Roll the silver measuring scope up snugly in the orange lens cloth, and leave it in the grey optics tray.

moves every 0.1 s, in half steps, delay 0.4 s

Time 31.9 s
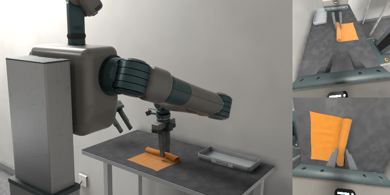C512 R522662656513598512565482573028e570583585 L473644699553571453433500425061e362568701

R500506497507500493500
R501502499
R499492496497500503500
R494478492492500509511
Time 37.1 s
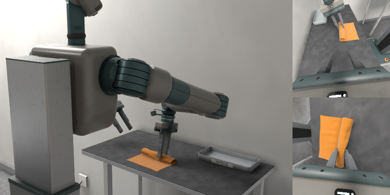C512 R518664652489598486566517573028e567582589 L473645699553571453433500425061e362568701

R494496500532500473500
hold
R500498497507500496500
R500496497
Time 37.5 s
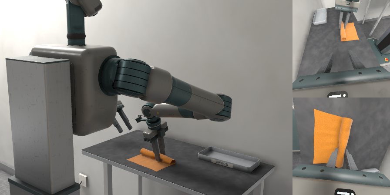C512 R517664650521595522563469571028e570584585 L473645699553571453433500425061e362569701

R497486494496500504500
R494474492489500509500
R494474492
R496482493494500506500
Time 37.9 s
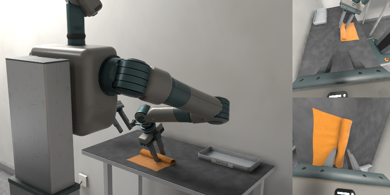C512 R516663650529590532560457567040e568587585 L473645699553571453433500425061e362569701

hold
hold
hold
hold
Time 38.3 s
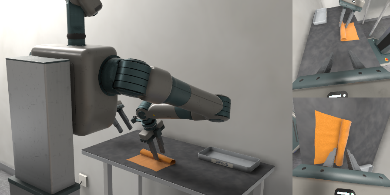C512 R515660650526593528562462569040e569584586 L473645699553571453433500425061e362569701

hold
R503500497
hold
R503500497
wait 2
R484500513480500517510
R468500530459500535500
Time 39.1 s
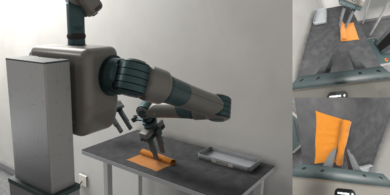C512 R515660649525593528562463569040e569584585 L473645699553571453433500425061e362569701

R449500551445500550500
R439500561442500555500
R444504554444500557500
R455510537444500557500
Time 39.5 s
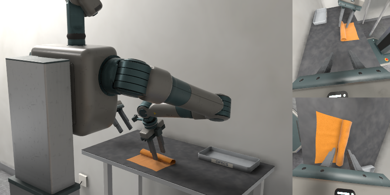C512 R515661650521595522563469571050e569584586 L473644699553571453433500425061e362569701

R469514517452500548500
R482514504463502540473
R490510496479502524500
hold
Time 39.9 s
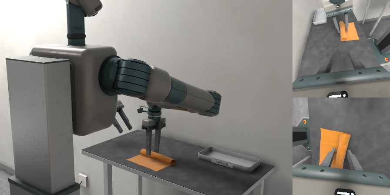C512 R506662660492599488566514574050e561582597 L473645699553571453433500425061e362569701

R499502496497500503500
hold
R501502496510500490500
R500502494524500476490
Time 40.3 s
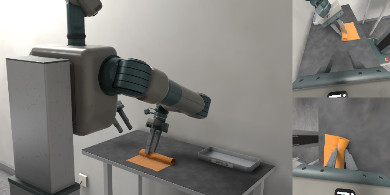C512 R503664661471590468560544567029e551586604 L473645699553571453433500425061e362568701

R499502493541500462500
R497500492554500449500
R497500492564500442500e534486474
R496500490572498436500
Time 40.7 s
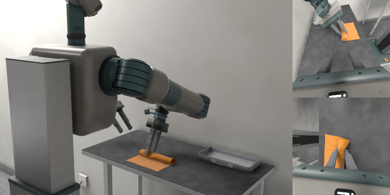C512 R503664661473591469561541568029e551586604 L473645699553571453433500425061e362568701

R491500492571498440500
R490498493562500449500
R492496494544500465511
R494496497525500480500
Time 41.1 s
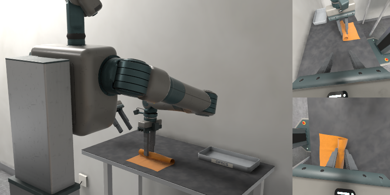C512 R502664660501600498567501574029e558582600 L473645699553571453433500425061e362568701

hold
hold
R497492494500500503500
R494480492494500508500
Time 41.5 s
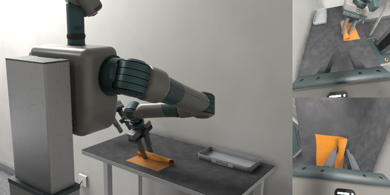C512 R501664659528591530561460568039e556585600 L473645699553571453433500425061e362569701

R503474483480500520510
R523478469463500534500
R547488453448500547500
R565498443439500555500
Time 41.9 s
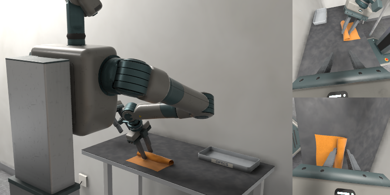C512 R501663659528591531560458568040e556585600 L473645699553571453433500425061e362569701

R565504446438502560500
R549510456439502558500
R527512470448502552500
R507514482458500543500
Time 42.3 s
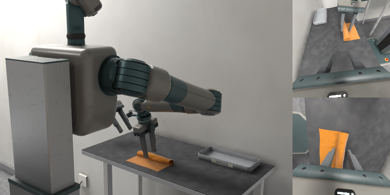C512 R505661654511599510565485574049e562581596 L473645699553571453433500425061e362568701

R499512487473500530474
R497506492484500516500
hold
R501502496
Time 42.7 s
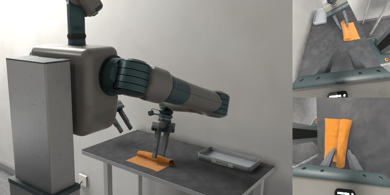C512 R514663647480595476564531571049e567581590 L473645699553571453433500425061e362568701

R500502497507500493500
R499500496521500482500
R499500493537500466490
R497500492552500450500
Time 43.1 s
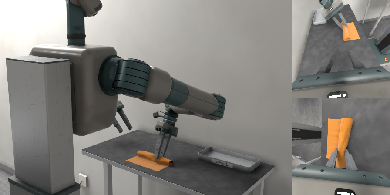C512 R513664647470590467560544567029e564584592 L473645699553571453433500425061e362568701

R496500490565498440500
R494500492573498435500e510504484
R490498493572498439500
R489498494562500449500
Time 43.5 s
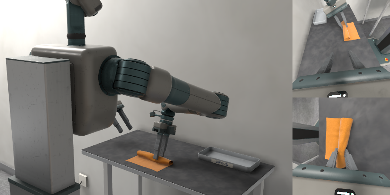C512 R513664646482596479564528571029e567582589 L473645699553571453433500425061e362568701

R492496497548500463511
R493496499530500479500
hold
hold
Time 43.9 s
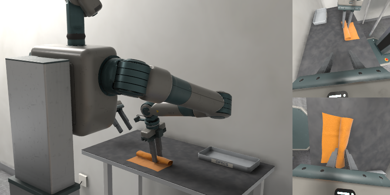C512 R513664645517597517564476573028e570581586 L473645699553571453433500425061e362569701

R497494494499500501500
R494482492493500507500
R486474497482500518511
R472478514465500533500
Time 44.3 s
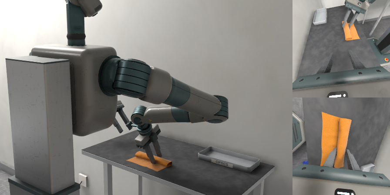C512 R512663645529590532560457567039e567586587 L473645699553571453433500425061e362569701

R456488535449500545500
R444496554441502554500
R438502560439502558500
R446506548442502558500
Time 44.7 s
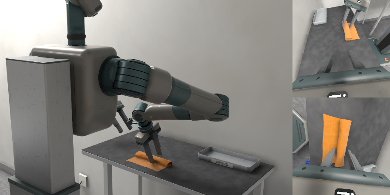C512 R510661645524593526562464570050e568584587 L473645699553571453433500425061e362569701

R462512530446500554500
R476514510458500545500
R486512500470500533473
R494508494
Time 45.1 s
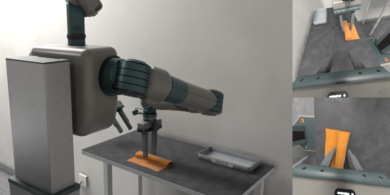C512 R502661653496600492566508574050e563581595 L473645699553571453433500425061e362569701

R496504493493500507500
hold
R500502497504500496500
R500502494517500483500
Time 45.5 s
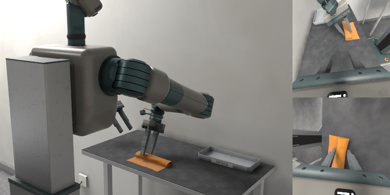C512 R498664656471590468560543568030e554586602 L473645699553571453433500425061e362569701

R500502494534500469490
R499500493551500452500
R497500492564500442500
R496500490572500436500e508486497
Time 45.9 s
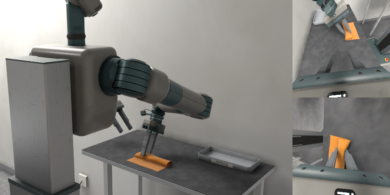C512 R498664656473591469560541568030e554586602 L473645699553571453433500425061e362569701

R491498492573500438500
R490498493565500446500
R492498494552500459511
R494498497532500476500
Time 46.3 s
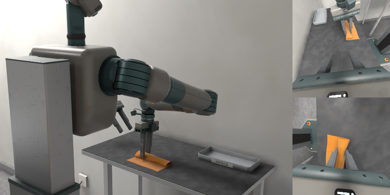C512 R497664655503600500566498575029e559581600 L473645699553571453433500425061e362569701

hold
hold
R499496496501500501500
R496484493494500506500
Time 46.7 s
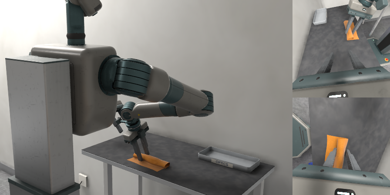C512 R496664654527592528561461569040e555583602 L473645699553571453433500425061e362568701

R493474490490500510500
R496474493
R497484494
R499494496
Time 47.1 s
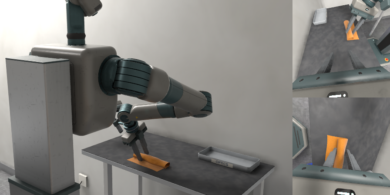C512 R496663654529590532560457568040e554584602 L473645699553571453433500425061e362568701

hold
hold
R518498482480500517510
R538498465459500535500
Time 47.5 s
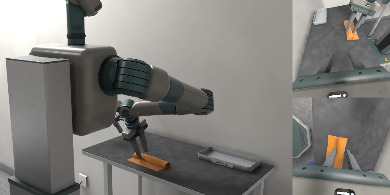C512 R495660653525593528562462569040e555582602 L473645699553571453433500425061e362568701

R562500449444500551500
R569502442438500560500
R558508450439502561500
R538512465442502558500
R516514479452502548500
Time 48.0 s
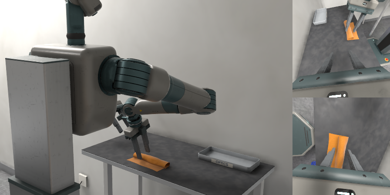C512 R499660650515598514565479573050e563579596 L473645699553571453433500425061e362568701

R504512487465500535473
R497510492479500521500
hold
hold
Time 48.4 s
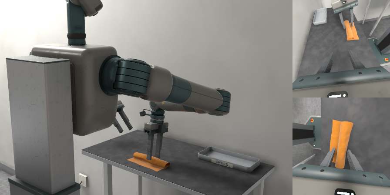C512 R508663642483596479564527572050e568581589 L473645699553571453433500425061e362568701

R500502494501500499500
R500502494513500487500
R499500493527500473490
R497500492547500456500
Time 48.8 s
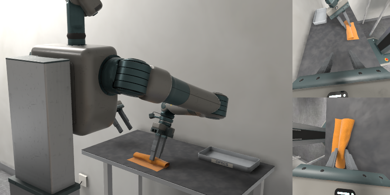C512 R508664642471590467560544567029e566583590 L473645699553571453433500425061e362568701

R496500490562500443500
R494500489573498435500
R491500492576498435500
R492498494568500443500
